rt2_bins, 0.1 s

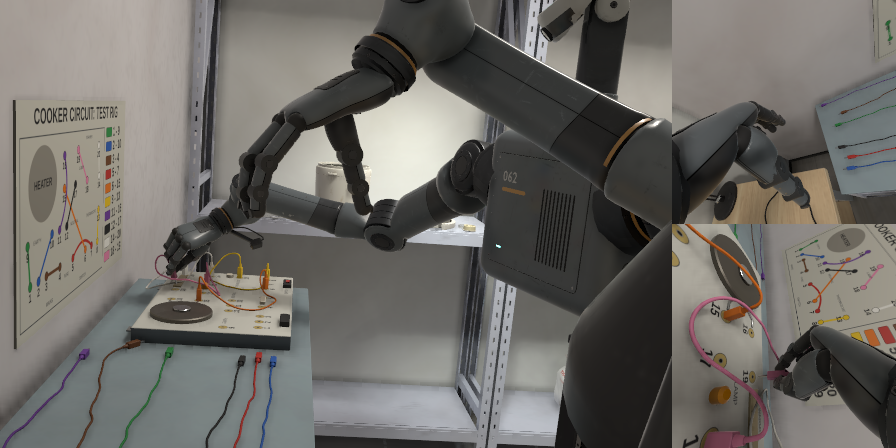R 544 -706 79, 49 -32 -81, 76 61 22, 0, tips 17 36 124, 24 56 124, 6 45 64, -14 43 56. L 547 184 372, 0 0 -100, -100 0 0, 96, tips 17 13 122, 29 -106 123, 6 -107 125, -18 -107 121. Base. Camera 769 811 468, -37 -91 -17, -93 36 8

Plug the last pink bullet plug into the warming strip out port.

0 128 127 125 133 121 128 255 128 128 128 128 128 128 128 128 128 128 128 128 128 128 128 128 128 128 0 128 128 128 128 128 128 128 128 128 128 128 128 128 128 128
